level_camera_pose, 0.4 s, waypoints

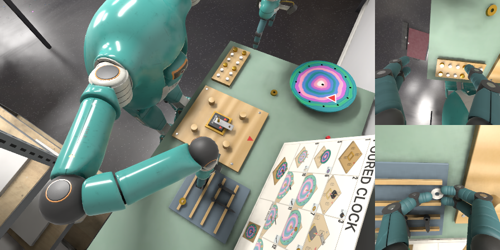R -3 734 168, 3 100 3, 45 -4 89, 14, tips 0 -18 131, 12 14 131, -12 13 131. L 217 620 653, 0 100 0, -47 0 -88, 110, tips 0 64 146, 12 -63 147, -12 -63 146. Base. Camera 1594, -9 90 42, 100 10 0
R499684292503600503545496589014t500500500i500500500m500500500 L554655413500600500453500412110t500500500i500500500m500500500 B500500500

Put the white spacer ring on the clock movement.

R499682292503600503545496589000t500503497i500498498m500498498 Lm500500501
